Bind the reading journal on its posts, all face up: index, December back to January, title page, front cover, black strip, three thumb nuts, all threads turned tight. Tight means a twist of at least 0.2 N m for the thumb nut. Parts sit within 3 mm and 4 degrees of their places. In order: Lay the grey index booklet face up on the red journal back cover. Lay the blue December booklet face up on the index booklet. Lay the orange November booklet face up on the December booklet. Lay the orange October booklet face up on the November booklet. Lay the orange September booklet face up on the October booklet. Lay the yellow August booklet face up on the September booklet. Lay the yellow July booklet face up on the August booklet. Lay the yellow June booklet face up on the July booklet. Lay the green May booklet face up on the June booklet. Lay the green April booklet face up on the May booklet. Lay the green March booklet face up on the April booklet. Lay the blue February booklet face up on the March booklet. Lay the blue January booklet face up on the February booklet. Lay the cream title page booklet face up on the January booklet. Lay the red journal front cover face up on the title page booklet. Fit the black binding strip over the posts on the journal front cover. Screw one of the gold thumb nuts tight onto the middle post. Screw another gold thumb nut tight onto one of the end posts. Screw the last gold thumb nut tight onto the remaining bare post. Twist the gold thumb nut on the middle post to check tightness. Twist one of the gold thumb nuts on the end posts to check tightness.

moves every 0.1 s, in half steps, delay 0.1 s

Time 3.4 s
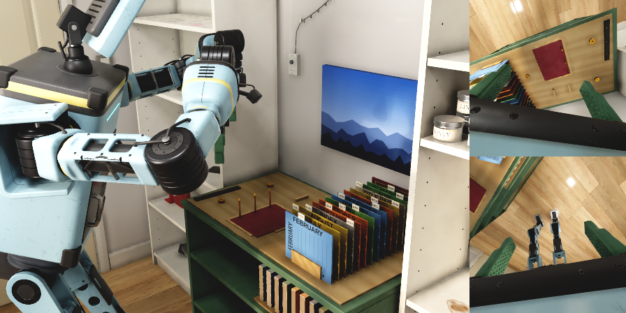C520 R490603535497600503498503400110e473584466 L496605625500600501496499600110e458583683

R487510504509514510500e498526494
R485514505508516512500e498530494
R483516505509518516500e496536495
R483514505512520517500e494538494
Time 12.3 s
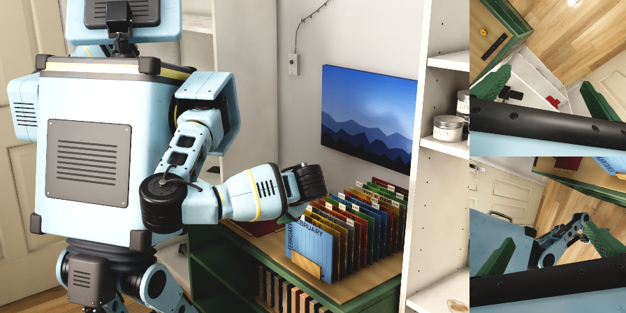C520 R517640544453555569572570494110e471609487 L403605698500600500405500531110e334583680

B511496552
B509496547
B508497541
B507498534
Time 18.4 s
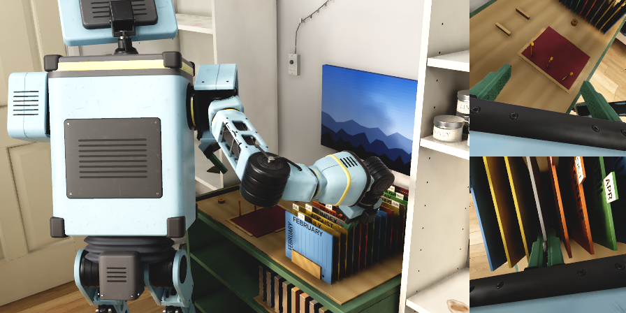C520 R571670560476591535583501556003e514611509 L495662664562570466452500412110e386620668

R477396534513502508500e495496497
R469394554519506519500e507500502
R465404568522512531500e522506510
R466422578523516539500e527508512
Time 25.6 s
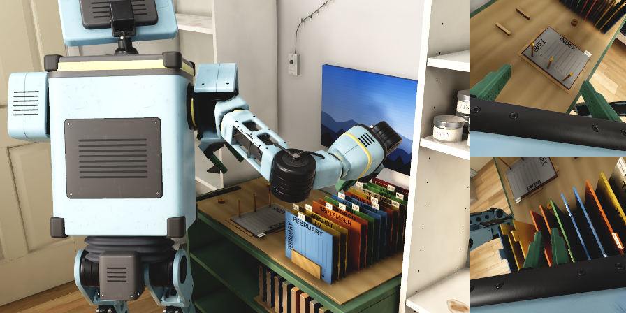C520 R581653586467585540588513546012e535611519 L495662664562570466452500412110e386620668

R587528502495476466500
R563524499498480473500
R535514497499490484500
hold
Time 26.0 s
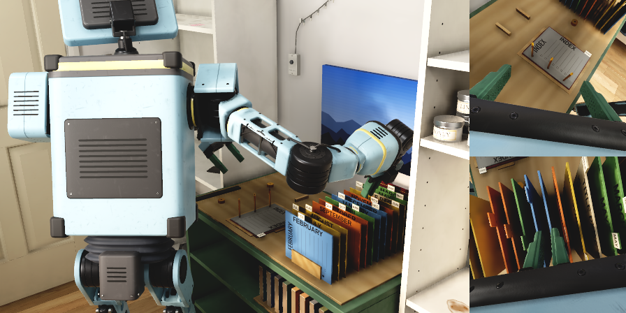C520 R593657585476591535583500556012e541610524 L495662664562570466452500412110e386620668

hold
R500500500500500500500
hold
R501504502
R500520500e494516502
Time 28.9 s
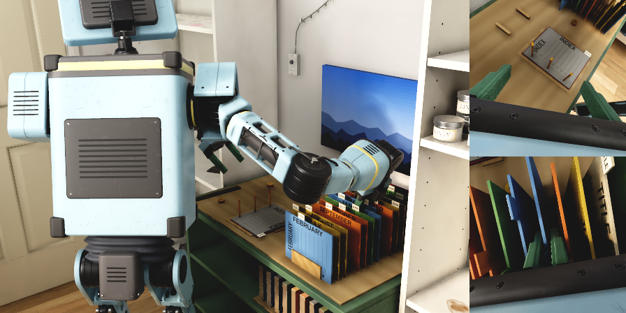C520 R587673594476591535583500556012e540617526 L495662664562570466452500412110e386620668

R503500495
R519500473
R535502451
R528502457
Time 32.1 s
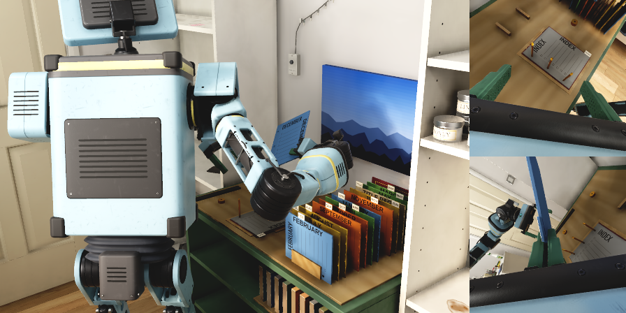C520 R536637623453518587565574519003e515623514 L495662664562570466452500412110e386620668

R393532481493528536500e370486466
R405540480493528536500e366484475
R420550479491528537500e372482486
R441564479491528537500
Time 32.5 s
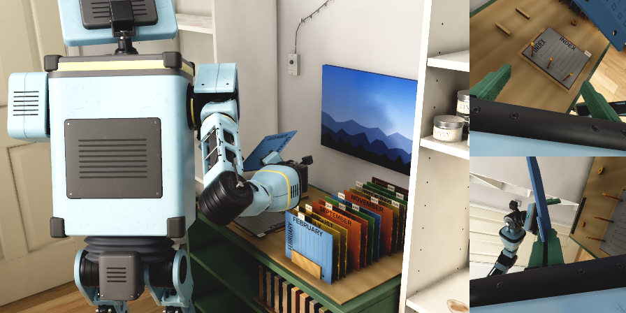C520 R515646619469513594544590502003e486619508 L495662664562570466452500412110e386620668

R460582481493528538500
R483602486494524540500
R503606495495516537500e484546524
R516592499497510530500e503550524
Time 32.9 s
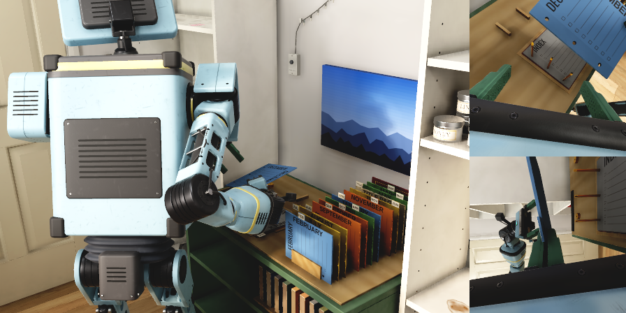C520 R510666617483510598516598493003e474624512 L495662664562570466452500412110e386620668

R517566501498506521500
R511532501
hold
hold
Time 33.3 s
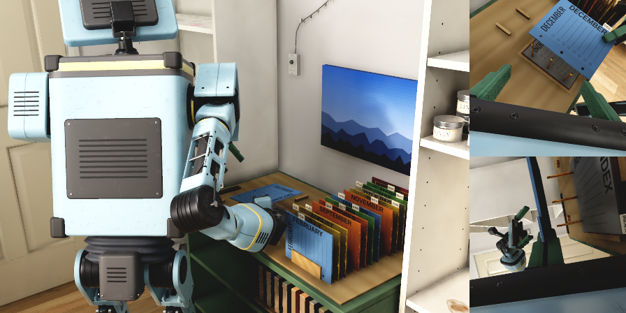C520 R513675617484509598506599491003e476629515 L495662664562570466452500412110e386620668

R500502515
R499506530500498500500
R500510527
R501512516
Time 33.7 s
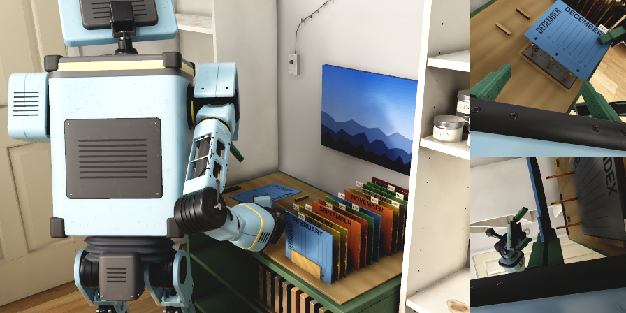C520 R513676622484510598506599491003e479632516 L495662664562570466452500412110e386620668

R500514506
R499516503
R500520500
R499522498
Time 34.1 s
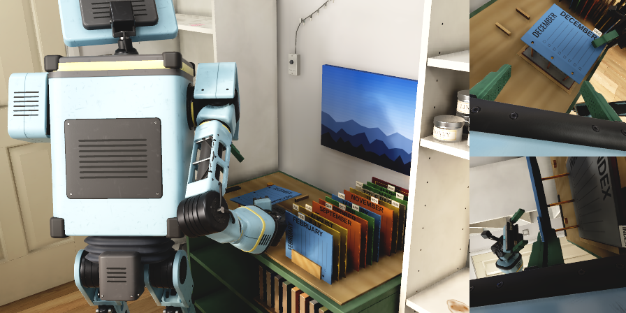C520 R513680622484510598506599491003e479634518 L495662664562570466452500412110e386620668

R500514500
R500504500
hold
hold
R500520500494500495500e495506506
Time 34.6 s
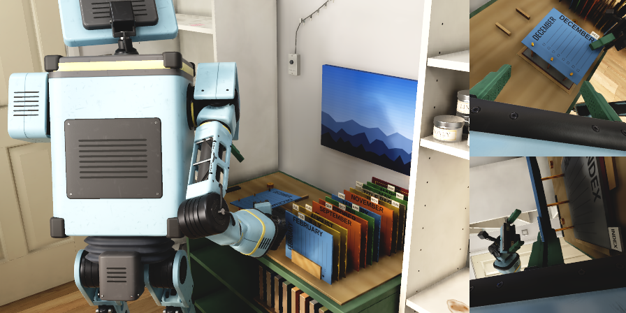C520 R513682622484510598506599491003e479635518 L495662664562570466452500412110e386620668

R501540502489500493500
R501538502489500493500
R500526500492500496510
R500512500497500497509
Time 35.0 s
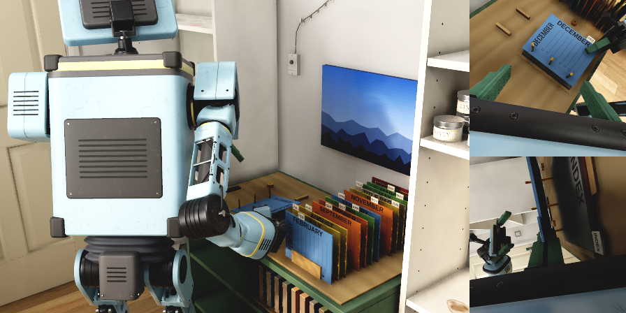C520 R513689623484517597510598484013e480637519 L495662664562570466452500412110e386620668

hold
hold
R495500497500498500500
R477500488499486503500
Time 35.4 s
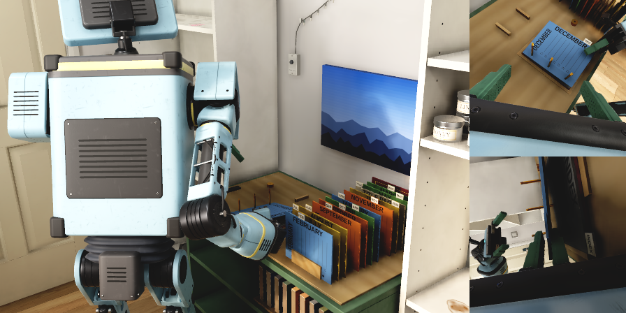C520 R513690623484518597511598484012e480637519 L495662664562570466452500412110e386620668

R457502478497474505500
R446502469496468508500
R443496459497466505500e529474480
R441478441499468498500e506458473
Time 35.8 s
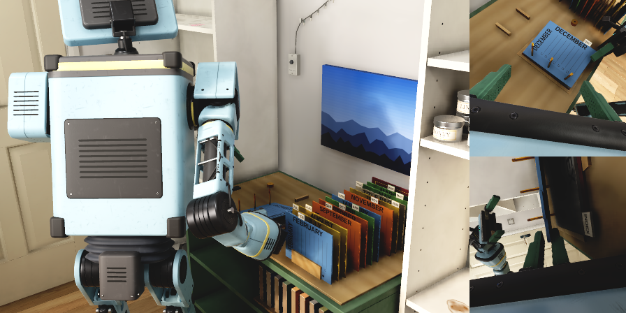C520 R503690617465519592510598484012e486632515 L495662664562570466452500412110e386620668

R445456425501472489500e490432461
R465432417504470480500e499414456
R494414420509468474500e511410461
R520406424509466468500e497422471
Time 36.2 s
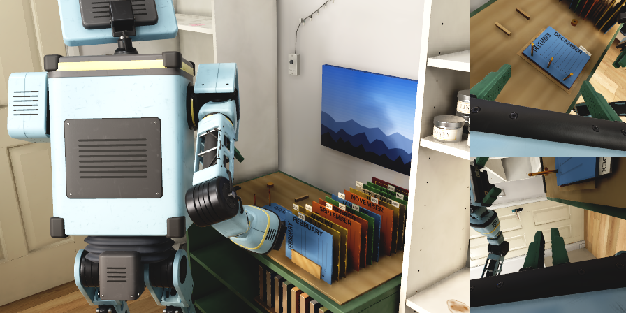C520 R494678601448522582524596489012e486615507 L495662664562570466452500412110e386620668

R538406429509466463500e473454488
R562414443509470462500e473496502
R583426457509472462500e497532509
R604438469508474460500e531558518
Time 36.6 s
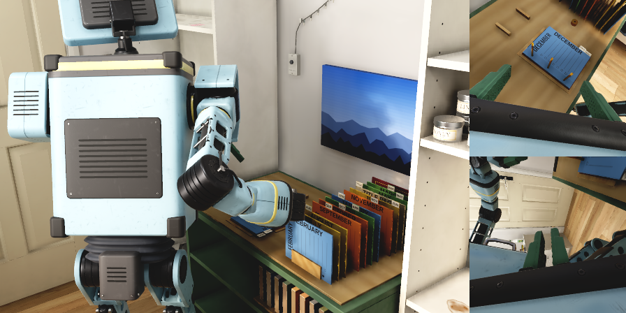C520 R505659586437534570551586504012e483611506 L495662664562570466452500412110e386620668

R615452480508476458500e567546514
R623466492506478458500e599518508
R628474501503478457500e614502510
R631484509503478457500e614496516
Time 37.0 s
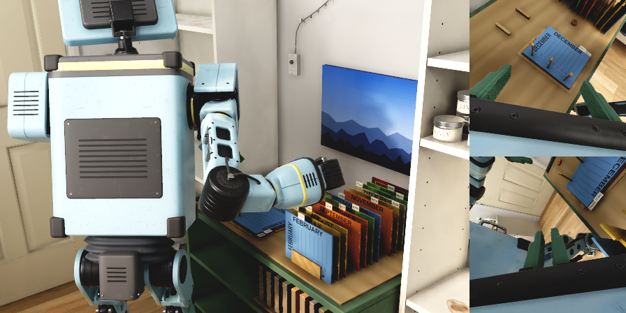C520 R530650582439551560573566518012e502616508 L495662664562570466452500412110e386620668

R635494516501480456500e613496527
R636502520500482454500e605496534
R637508522500482454500e599496540
R635514522496480455500e596490545
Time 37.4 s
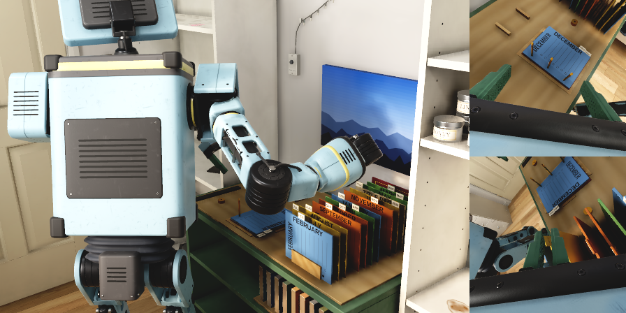C520 R558649585450570551587539531012e525615515 L495662664562570466452500412110e386620668

R634518520494478456500e591486549
R627526516492476456500
R619530511493474458500
R596528505495476464500
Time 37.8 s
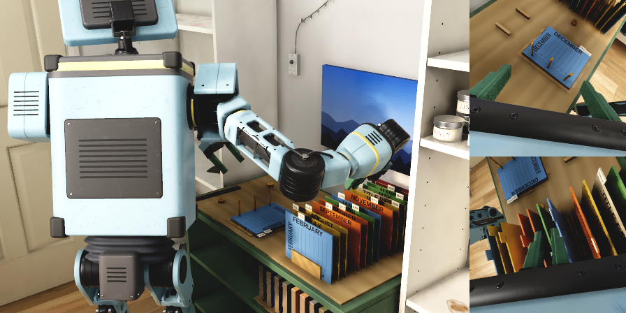C520 R589654589468586539587510549012e542611525 L495662664562570466452500412110e386620668

R570524501496480474500
R538514501497490484500
R513506500
hold
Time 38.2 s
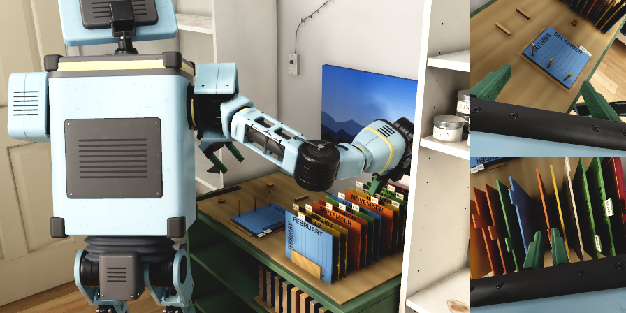C520 R598657589476591534583501556012e546610529 L495662664562570466452500412110e386620668

hold
R500518500502500499500
R500540500
R502560499
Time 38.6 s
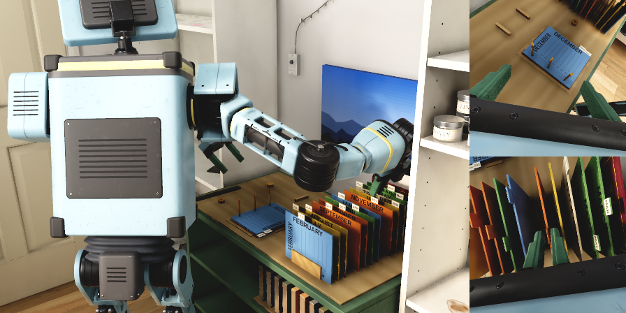C520 R598660589476591535583500556012e546612529 L495662664562570466452500412110e386620668

R502568499
R500554500
R500536500
R500516500
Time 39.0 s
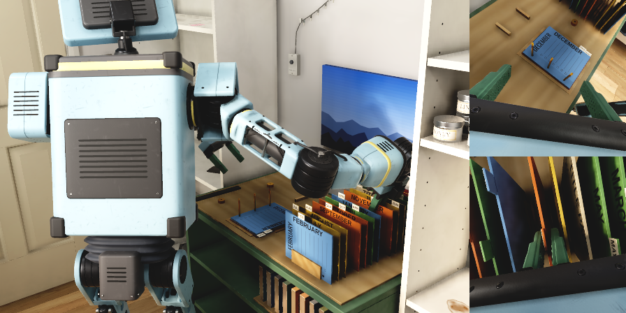C520 R598672589476590535583500556012e545616530 L495662664562570466452500412110e386620668

hold
R500500500
R500500500500500500488
hold
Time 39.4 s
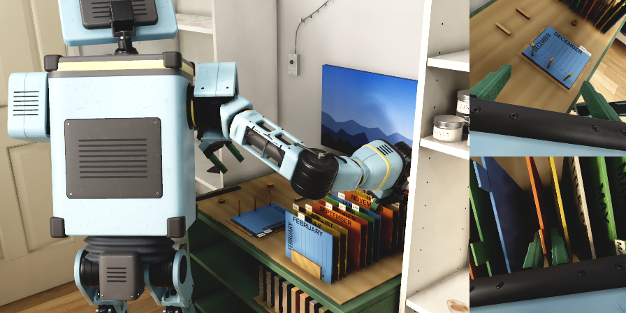C520 R598674589476591535583500556012e545616530 L495662664562570466452500412110e386620668

hold
hold
R497500505
R481498531
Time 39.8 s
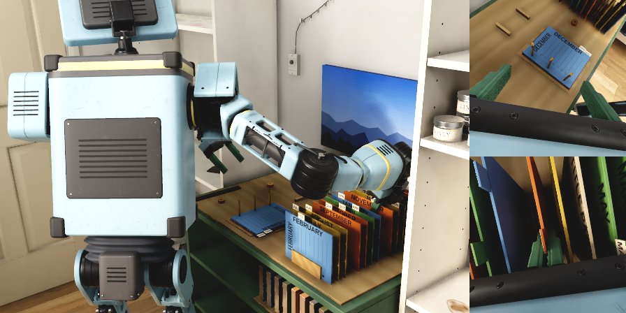C520 R598674590476591535583500556003e545616530 L495662664562570466452500412110e386620668

R463498556e497512503
R472498543e497514505
Re496506499
R501500502
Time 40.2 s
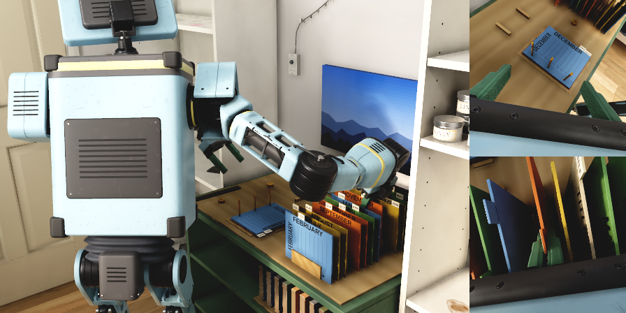C520 R592673597476591535583500556003e545618531 L495662664562570466452500412110e386620668

hold
hold
hold
R500498500500500500510
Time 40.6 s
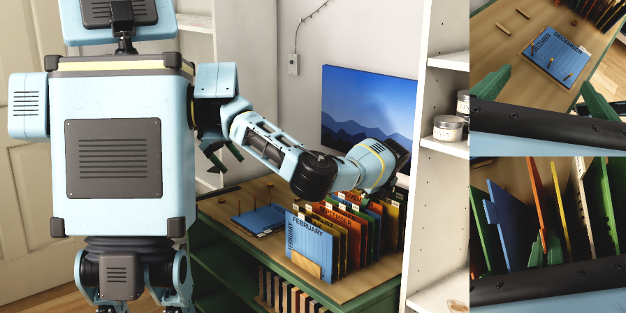C520 R592674597476591535583500556003e545618531 L495662664562570466452500412110e386620668

R500498500500500500509
hold
hold
R510502484
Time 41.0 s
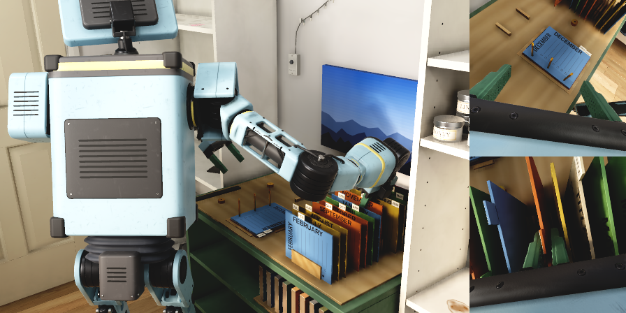C520 R593673597476591535583500556012e545618531 L495662664562570466452500412110e386620668

R528502457
R533502452
R520502471
R507500489499500498488
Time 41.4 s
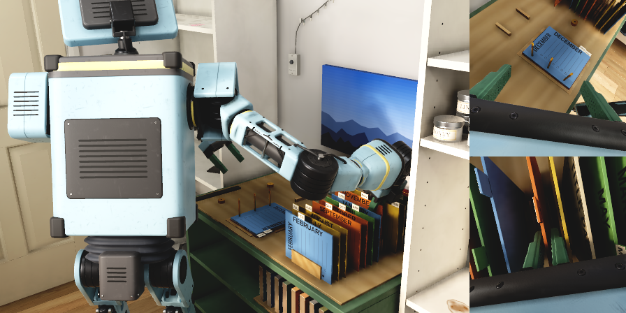C520 R598674589476590535583500556012e545617531 L495662664562570466452500412110e386620668

hold
hold
hold
hold
Re505484496
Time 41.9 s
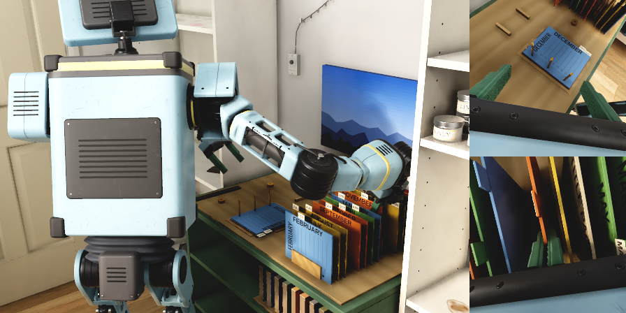C520 R598674589476591535583500556003e545616530 L495662664562570466452500412110e386620668

Re506470492
Re511466494
R499480503e503488497
R496452508e493512498
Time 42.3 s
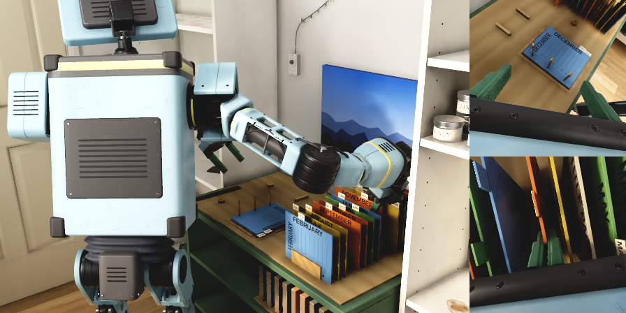C520 R598672589477591535583500556003e546611529 L495662664562570466452500412110e386620668

R488418521506500505500e493508498
R477396534513500508500
R469388554520506517500
R461394569526512528500
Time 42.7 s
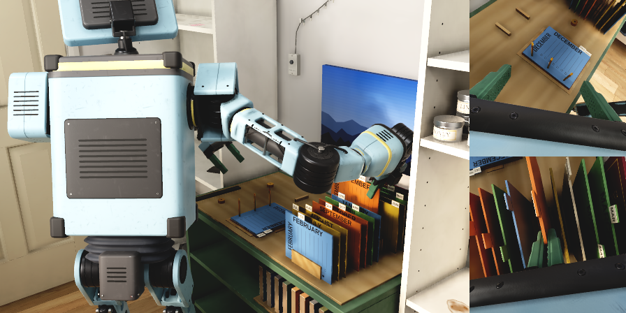C520 R594654595473587540583500555003e546611529 L495662664562570466452500412110e386620668

R462416577527514533500
R462436579529516537500
R463456577525518538500
R460470573522520541500
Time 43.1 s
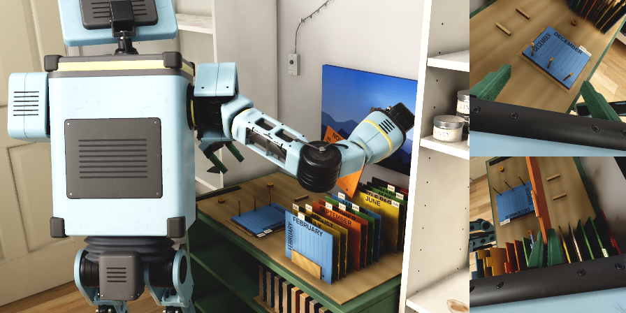C520 R586637611459569560588512547003e549614533 L495662664562570466452500412110e386620668

R448482561517520541500
R434492544513520542500
R420498532512520544500
R409500523510520545500
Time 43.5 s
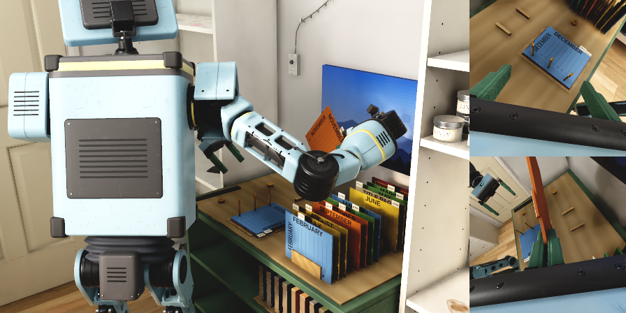C520 R574634623450547573586535536003e543622532 L495662664562570466452500412110e386620668

R400504515506522544500
R390510505503522543500
R384514497501522544500
R381516489501522542500
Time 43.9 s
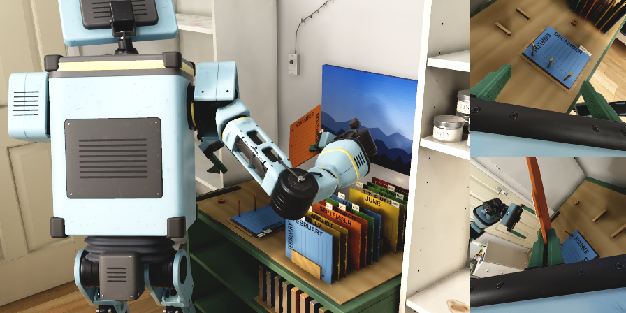C520 R551635626451527583575561524003e524629522 L495662664562570466452500412110e386620668

R382520485498524540500
R383526481494528540500e351494455
R393536475491528538500
R406544473493528536500
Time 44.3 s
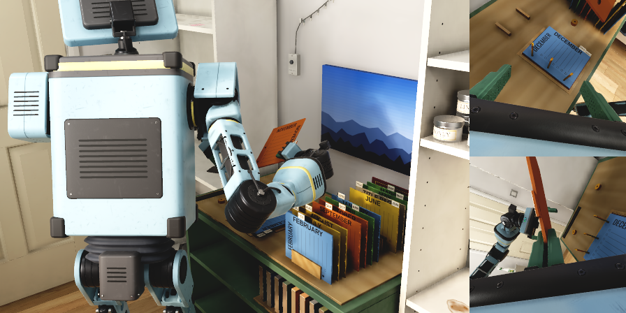C520 R526640623462516591556583509003e494627512 L495662664562570466452500412110e386620668

R423556476493528536500
R440570477493528538500e395470500
R465592482494524540500e461476496
R490610488496520541500e497508503
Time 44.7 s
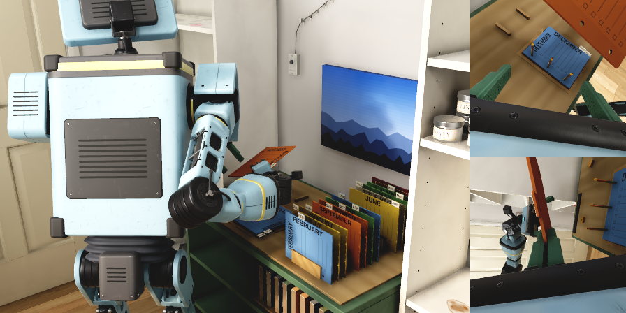C520 R510657618480512597526596494003e472622511 L495662664562570466452500412110e386620668

R508604493496514535500e512536517
R516584497497508524500e515544522
R513548500498502513500e513530515
R504518501e508512506
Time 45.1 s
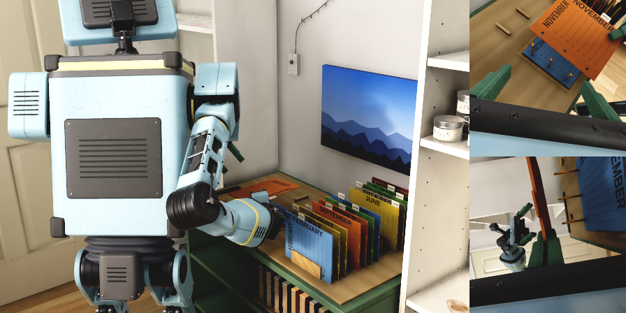C520 R512674617485510598507599491003e475629515 L495662664562570466452500412110e386620668

R502502499500500500500
hold
hold
hold
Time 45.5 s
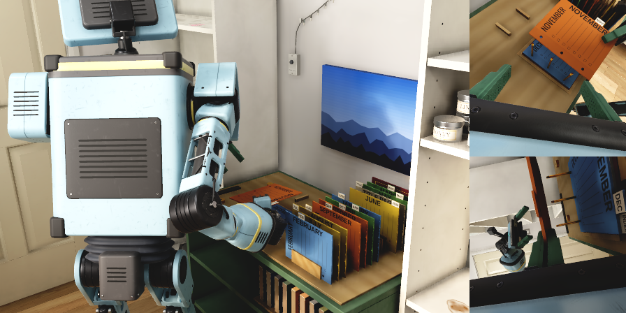C520 R512675617484510598506599491003e475629515 L495662664562570466452500412110e386620668

R501504516
R501508531500498500500
R502510527
R500512515
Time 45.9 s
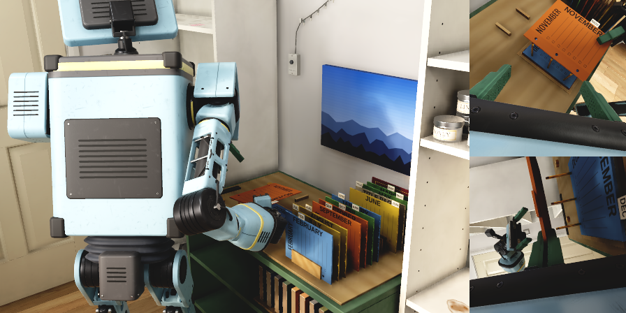C520 R513676622483510598506599491003e478632516 L495662664562570466452500412110e386620668

R500514506
R501516502
R500520500
R500522500
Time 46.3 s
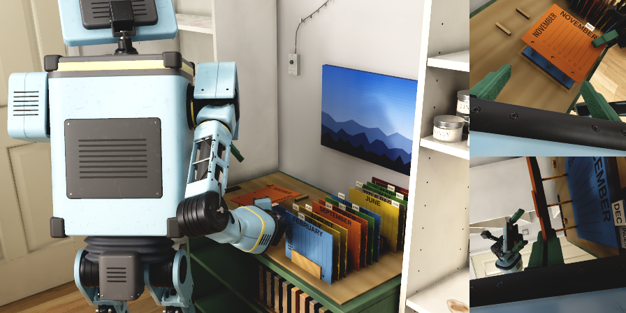C520 R513680622483510598506599491003e479635518 L495662664562570466452500412110e386620668

R500514500
hold
hold
R500520500495500497500e497506505
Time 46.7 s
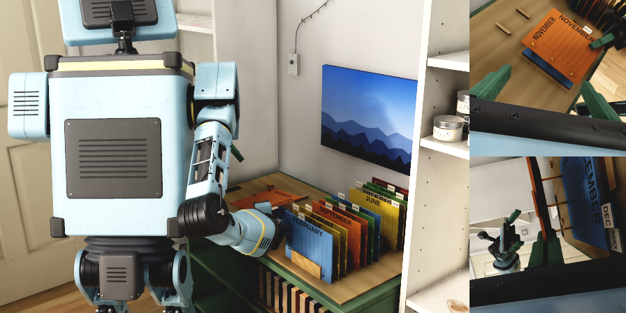C520 R513682622483510598506599491003e479636518 L495662664562570466452500412110e386620668

R498540501489500493500e502510508
R500538500491500492500e504510507
R500526500494500495510e506506505
R500512500495500497509e501502502
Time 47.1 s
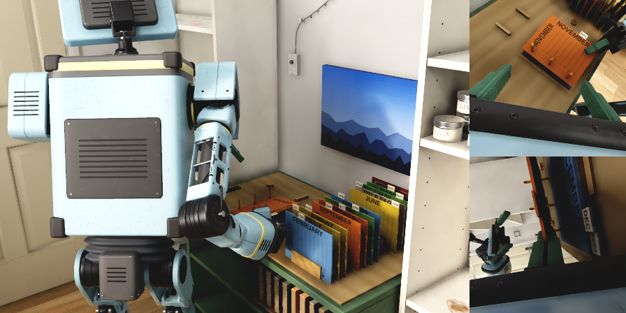C520 R513689623484516597510598485004e479638520 L495662664562570466452500412110e386620668

hold
R500500500500500500500
R497498499500498500500
R480500490499488503500
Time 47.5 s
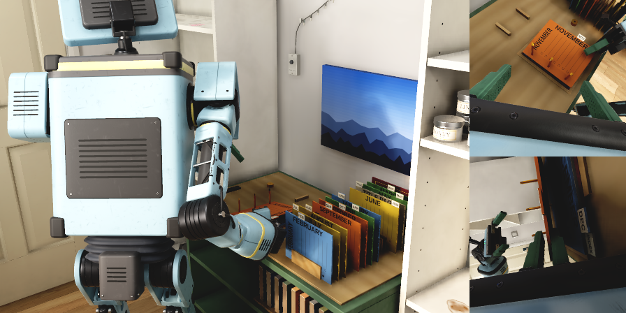C520 R512690622482518597511598484012e479637520 L495662664562570466452500412110e386620668

R457502478497474505500
R445502467497466505500
R443498459497464505500
R440484443496468499500
